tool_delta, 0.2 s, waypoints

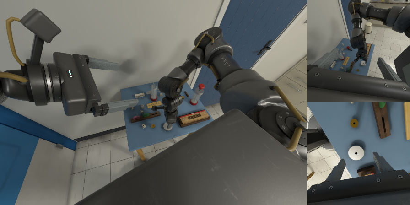R 87 590 301, 0 100 2, -14 -2 99, 78. L -80 180 196, 68 50 54, 48 25 -84, 110. Camera 678, 0 80 60, 100 0 0

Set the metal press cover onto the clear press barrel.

R492489510502501490500 L500500500
